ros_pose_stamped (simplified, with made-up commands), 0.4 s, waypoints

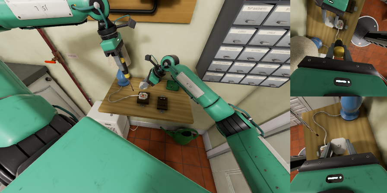R 515 273 936, -17 62 -77, 96 28 1, 48. L 425 328 1092, 8 -20 -98, -90 -43 1, 28. Camera 123 41 1331, 58 32 -75, 49 -87 0
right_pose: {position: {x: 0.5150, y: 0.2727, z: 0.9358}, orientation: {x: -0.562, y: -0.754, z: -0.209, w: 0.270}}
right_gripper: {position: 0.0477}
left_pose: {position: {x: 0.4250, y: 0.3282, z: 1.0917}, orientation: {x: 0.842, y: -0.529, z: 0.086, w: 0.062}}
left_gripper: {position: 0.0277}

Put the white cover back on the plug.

right_pose: {position: {x: 0.4674, y: 0.2602, z: 0.9329}, orientation: {x: -0.522, y: -0.783, z: -0.190, w: 0.281}}
right_gripper: {position: 0.0379}
left_pose: {position: {x: 0.4251, y: 0.3284, z: 1.0919}, orientation: {x: 0.842, y: -0.529, z: 0.087, w: 0.062}}
left_gripper: {position: 0.0001}
